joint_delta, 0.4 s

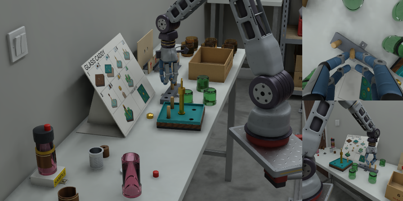R joints 60 19 113 0 48 -149, 559 -415 888, 0 0 -100, 2 100 0, 12, tips 19 -14 147, 18 14 147, -18 14 147, -18 -13 147. Torso joints 291. Base. Camera 1241 1463 1672, -28 -87 -40, -95 31 -2

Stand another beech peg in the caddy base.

R500498499500503500488t500520489i500471484m500472484r500528484 B500500500
